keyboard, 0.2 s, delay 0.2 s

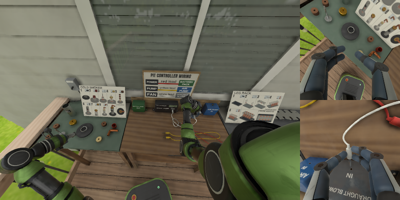R 409 769 533, 25 97 0, -97 25 5, 9, tips 0 -15 145, 12 11 146, -12 11 146. L -490 593 252, -25 82 52, 81 -12 57, 23, tips 0 20 145, 12 -20 147, -12 -20 147. Base. Head -17 46. Camera 824, 0 72 69, 100 0 0

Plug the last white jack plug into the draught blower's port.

R> a1 f1 w3 k1 x9 index 0 -1 -2
